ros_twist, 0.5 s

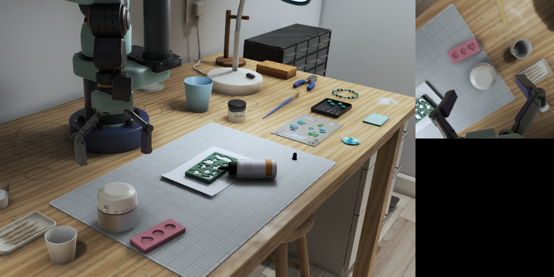R 225 254 880, 12 14 -98, 94 -33 7, 92. Camera 688 749 1226, -74 -53 -42, -59 80 4

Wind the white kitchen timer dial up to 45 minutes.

twist: {linear: {x: 0.022, y: 0.023, z: 0.053}, angular: {x: 0.54, y: -0.49, z: 0.00}}
gripper: {position: 0.092}
